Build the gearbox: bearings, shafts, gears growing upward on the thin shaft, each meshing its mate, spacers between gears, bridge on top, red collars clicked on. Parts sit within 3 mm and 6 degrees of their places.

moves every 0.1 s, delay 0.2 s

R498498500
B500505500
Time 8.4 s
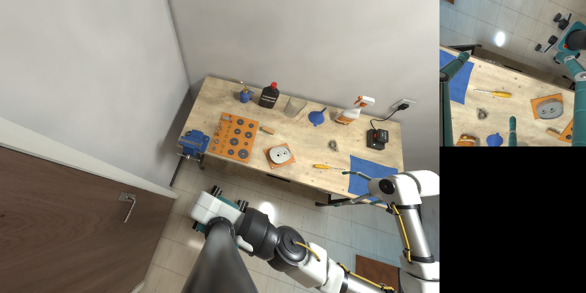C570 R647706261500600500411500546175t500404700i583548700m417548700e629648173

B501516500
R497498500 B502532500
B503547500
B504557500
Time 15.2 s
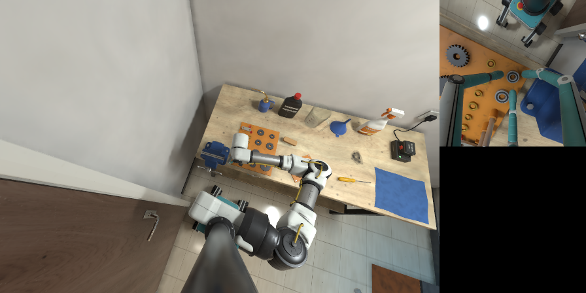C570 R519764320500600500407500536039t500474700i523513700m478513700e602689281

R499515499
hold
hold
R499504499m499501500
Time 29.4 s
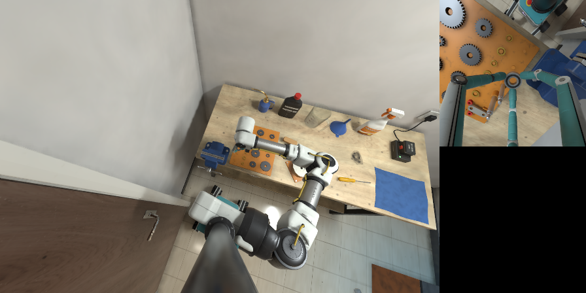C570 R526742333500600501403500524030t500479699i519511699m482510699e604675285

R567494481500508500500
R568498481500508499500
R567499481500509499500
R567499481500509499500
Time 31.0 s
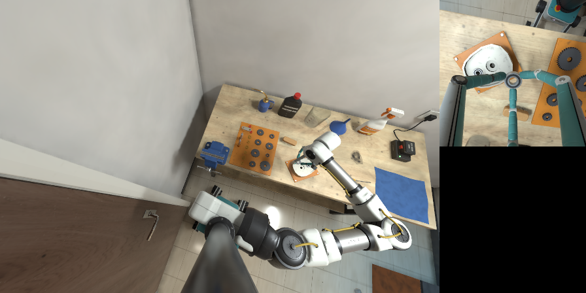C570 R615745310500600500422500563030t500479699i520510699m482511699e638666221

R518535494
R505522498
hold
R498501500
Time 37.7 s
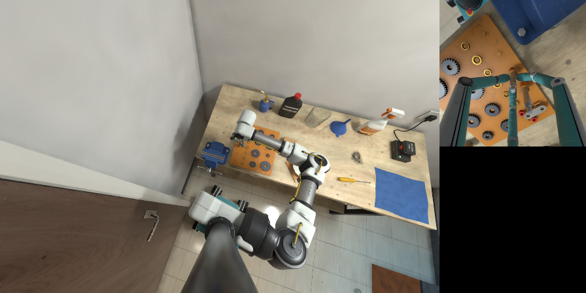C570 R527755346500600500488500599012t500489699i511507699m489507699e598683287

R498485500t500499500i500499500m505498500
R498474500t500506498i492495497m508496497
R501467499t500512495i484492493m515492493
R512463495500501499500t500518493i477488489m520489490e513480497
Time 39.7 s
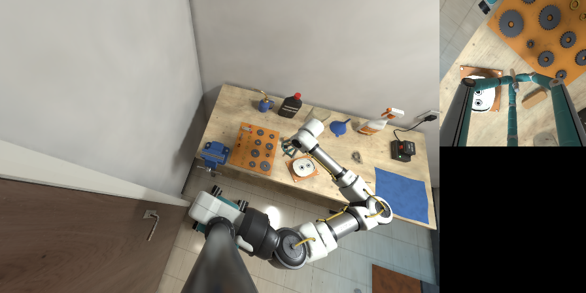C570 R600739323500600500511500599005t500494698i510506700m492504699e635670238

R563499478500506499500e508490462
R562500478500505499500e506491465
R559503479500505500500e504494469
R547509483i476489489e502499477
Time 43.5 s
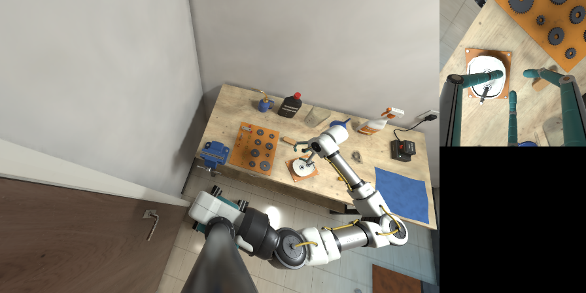C570 R607738324496600507509494599045t500471700i526515700m475514699e636668233

R433499530498488499500
R434498530499488499500
R433499529499488498500
R433498529499489498500
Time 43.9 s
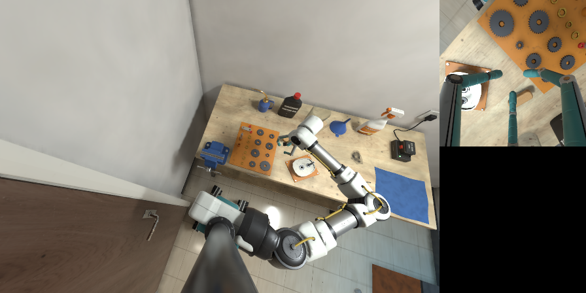C570 R585738334497600504496496600045t500471700i526515700m475515699e629670253

R433499529499489498500
R434499529499489499500
R434499529499489499500e460500549
R434498529499490499500e456498548
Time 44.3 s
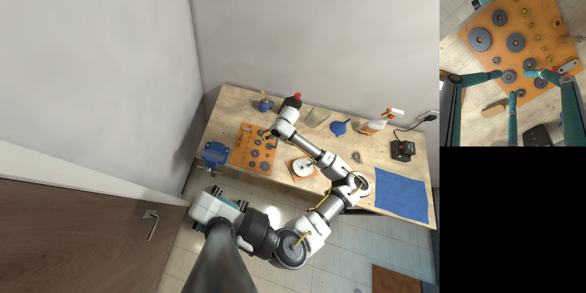C570 R563738343499600502482498598045t500471700i526515700m475515699e618672272

R434499529499491499500e453497546
R437501527499492499500e454497540
R450506521500494499500e461501530
R465508515
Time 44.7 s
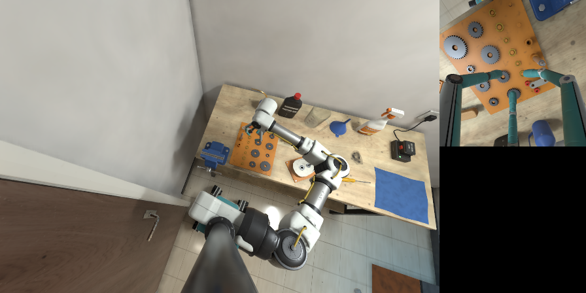C570 R542738353500600500471500596045t500471700i526515700m475515699e602671288

R481508507501498500500
hold
hold
hold
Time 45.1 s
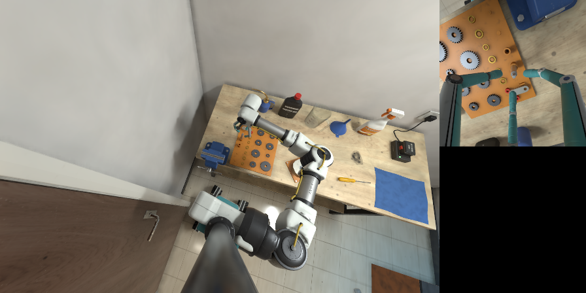C571 R531741358501600500467500594045t500471700i526515700m475515699e595673292

R500511499t500503500i497499500m502499500
R501522500t500505500i495497500m504498500
R501531500t500505500
R500530500t500505500i496497500m504498500
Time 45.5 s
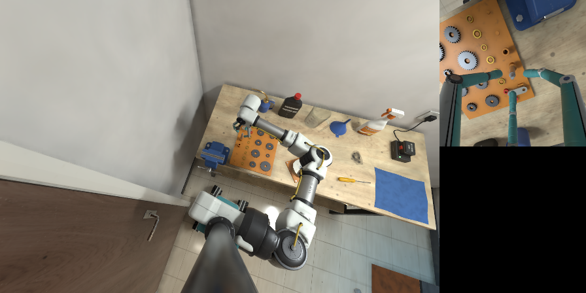C570 R531743358500600500466500594043t500473699i524514700m476514699e595674292

R499526499t500505500i495497500m504498500
R498520499t500505500m504498500
R499512500t500505500i495498500m503497500
Rt500505500i495498500m503497500
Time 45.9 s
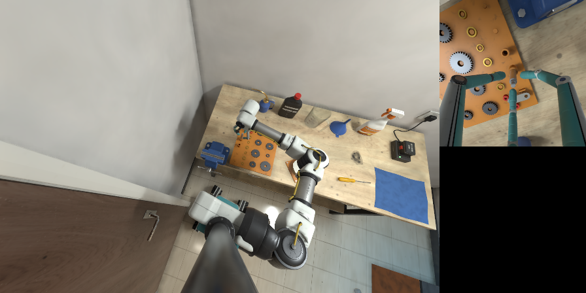C571 R531753358500600500466500594029t500479699i518510700m481511699e594679291

Rt500505500i496497500m503498500
Rt500505500i496497500m504498500
Rt500505500i496497500m504498500
R498497499t500505500i495498500m504498500
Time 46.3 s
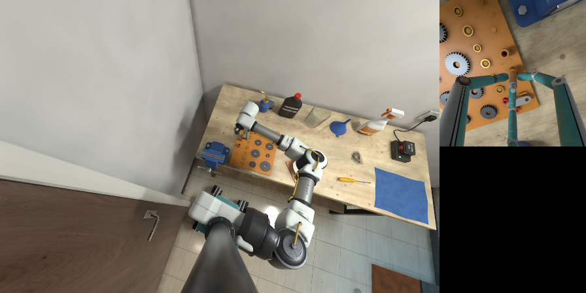C570 R531755358500600500466500594018t500486699i513507700m485508699e594680291

R499492499t500500499i499500500m504498501
R499484500t500499499i500500499m504498500
R499473500t500505499i494496498m505497498
R502466498t500513497i485491494m511494495
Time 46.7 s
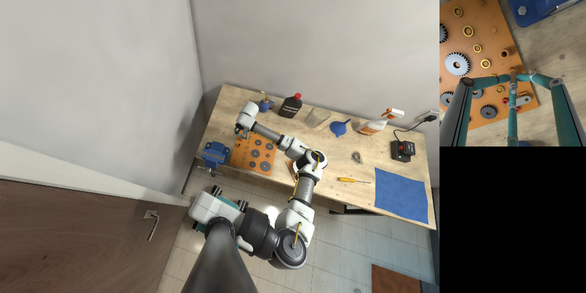C571 R531754358500600500466500594013t500488699i511507700m488507700e594679291

R516464489500499500500t500519494i478487491m516490492e519481493
R533467481500497500500t500518493i477485489m518489491e533481482
R548477472499494500500
R556486467499492500500i479483489m519490491
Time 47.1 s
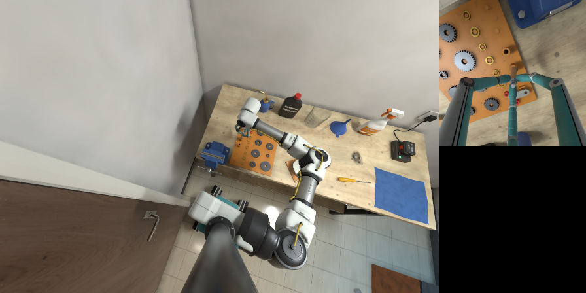C571 R534744356500600500466500594009t500490699i510508700m490506699e600674288

R559495465499491500500i480483490
R559498465500491500500
R559499466500490500500
R559499466500490499500e538493449
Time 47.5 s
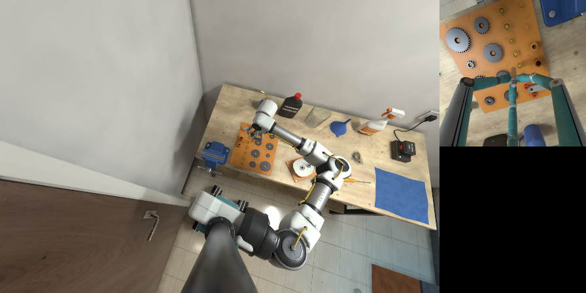C571 R553739346500600500458500591009t500490699i510507700m491506699e616671275

R559499466499489499500
R559498466499489499500
R559498466499489500500
R559498466499489500500
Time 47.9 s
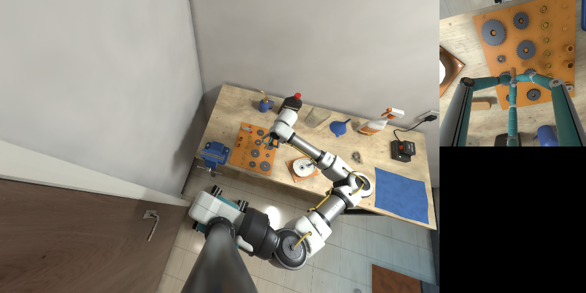C570 R573739335500600501447500585009t500490699i510507700m491506699e627669257

R559499466499490500500
R559499466500490499500
R559499466500490499500e515490446
R559498466500491499500i480482490m518490492e512489447
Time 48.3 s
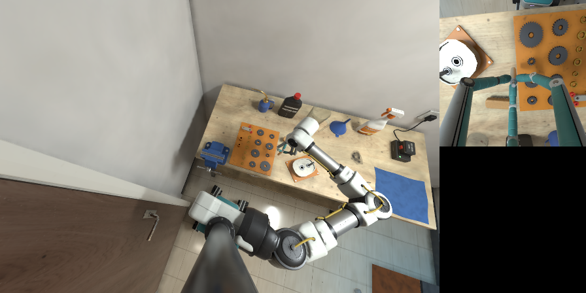C570 R594739324500600500437500577009t500490699i510507700m491506699e635668239

R559499466499492499500e509490450
R556501468500493500500e506492453
R543508475500495500500e503497465
R527514483500497499500e501501478
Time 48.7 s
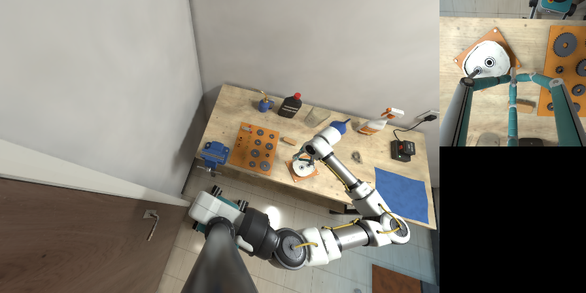C570 R614740313500600500429500570009t500490699i511507700m491506699e638664222

R511513492e500503491
hold
hold
R498500500500500500500
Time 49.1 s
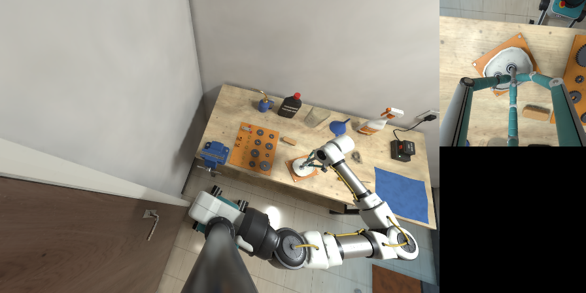C570 R624744308500600500426500567009t500490699i511506700m492506699e638664217

hold
hold
R498496499
R498492499
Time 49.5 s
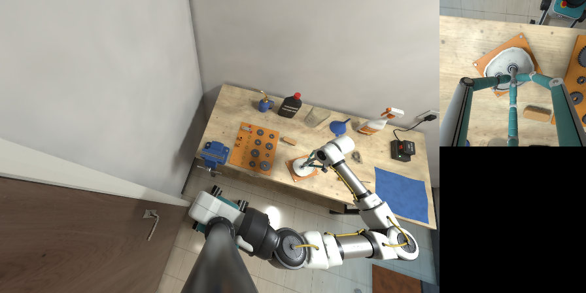C570 R625744308500600500426500567009t500490699i511506700m492506699e639664217

hold
R498494500m516489492
hold
hold
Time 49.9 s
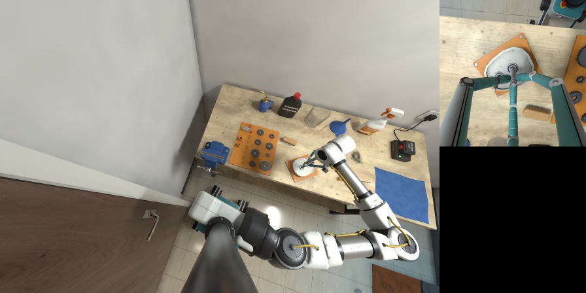C570 R624742307500600500426500567009t500490699i511506700m492506699e638664217

hold
R500501500499500501500
R501504501497500502500
R501506501497500502500
R500507501
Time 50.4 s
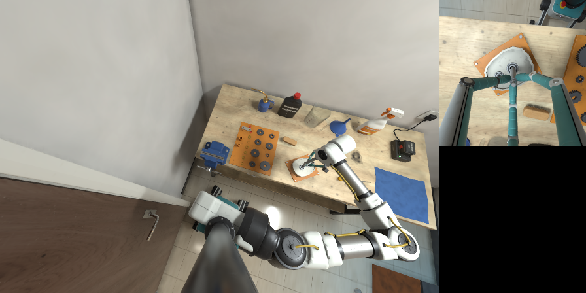C570 R625742307500600500426500567009t500490699i511506700m492506698e639664218

R499506500
R499506500
R499507500500500500500t501516494m515489493
R499509500
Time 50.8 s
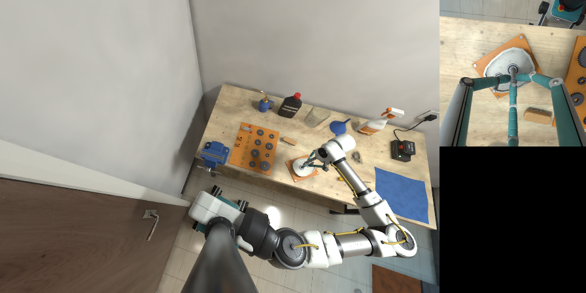C570 R625745307498600497426501567009t500490699i511506700m492506698e638665219

R498511500
R498510499
R498507499
hold
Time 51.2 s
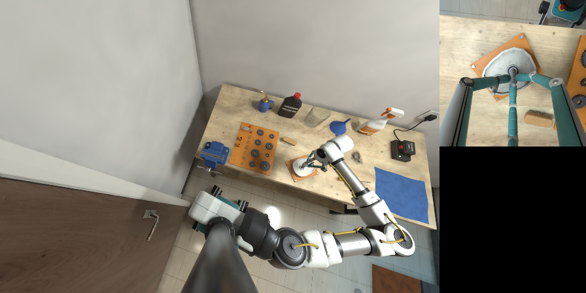C570 R625749308498600497426501567009t500490699i511506700m491505698e638666219

Rt501517493i478484489m514489493
Rt501517493
Rt501517493
Rt501517494
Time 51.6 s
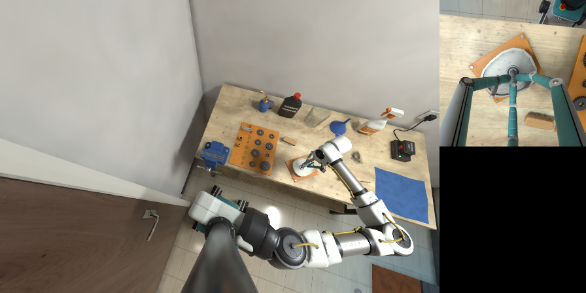C570 R625750308498600497426501567009t500490699i511506700m491505698e638667219

Rt501508497i489492495m507495497
R499499500t500501500i500500501m501500500
R498493500t500499500i501500500m499500500
R497484499t500499500i501501500m499501500
R490474502t500498500i501500499m498501500
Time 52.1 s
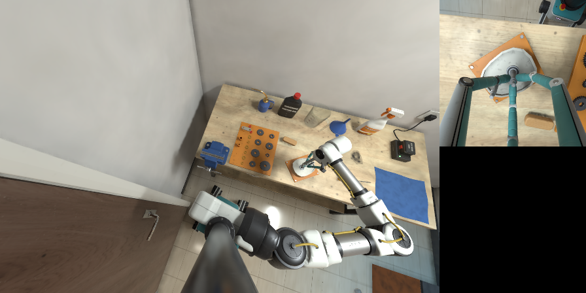C570 R625750308498600497426501567011t500489699i512507700m491506699e638667219

R479466507500501500500t500498500i502501500m498501500
R463470514500503500500t500491500i507504500m492504500
R449480522500506499500t500489500i509505500m490505501e498497528
R439491526500509499500t500491500e495502538
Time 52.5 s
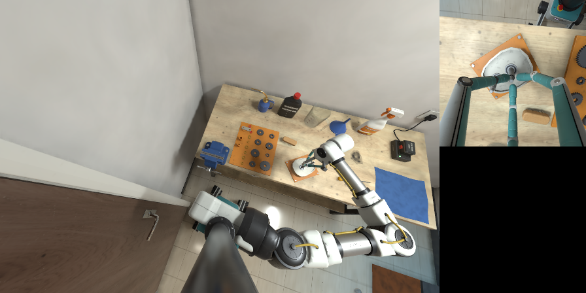C570 R621742309498600497426500568016t500486699i514508700m488507699e638665222

R435497527501510499500e492505543
R434501527501511499500m499501500e490509543
R434507526501511499500t500499500e487513544
R437516525501512500500e484516544
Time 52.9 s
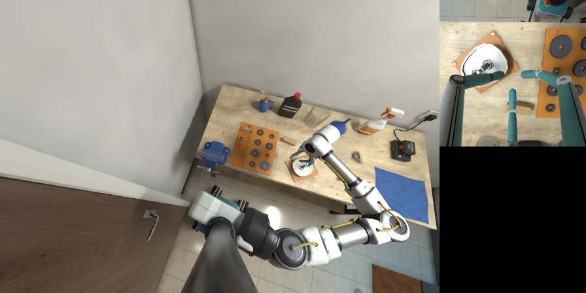C570 R602739317499600498434501575036t500476699i522513700m479512700e636666236

R441527523501512500500
R451539519501511500500
R463550514501510499500
R476551509502508499500
